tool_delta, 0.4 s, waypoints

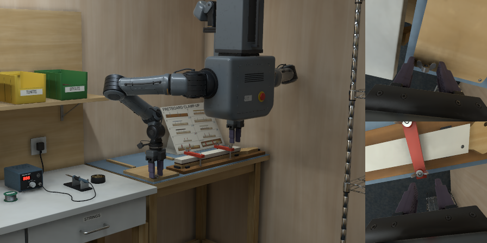R 292 564 2839, 0 100 0, 71 0 70, 38. L -120 657 2454, 1 100 0, 62 0 78, 48. Base. Camera 1588, 0 16 99, 100 -1 0

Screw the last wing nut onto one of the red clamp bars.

R500500500 L500500500500500500452 B500500500
